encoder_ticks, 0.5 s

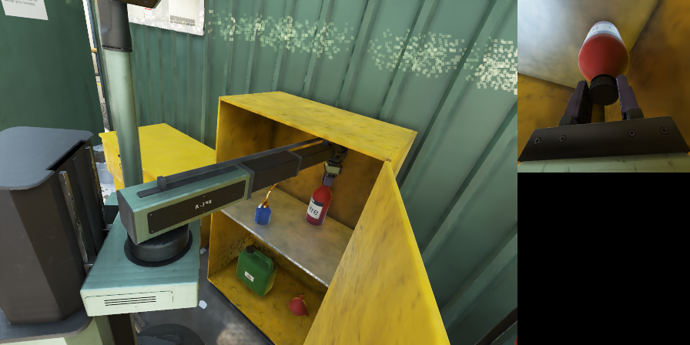R joints -32 214 214 0 -90 51, 748 443 251, 0 0 -100, 31 95 0, 36. Torso joints 638. Base. Camera 148 -483 809, 23 85 -48, 97 -18 14
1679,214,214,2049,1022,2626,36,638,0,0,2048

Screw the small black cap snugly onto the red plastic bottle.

1679,214,214,2045,1026,3010,26,638,0,0,2048
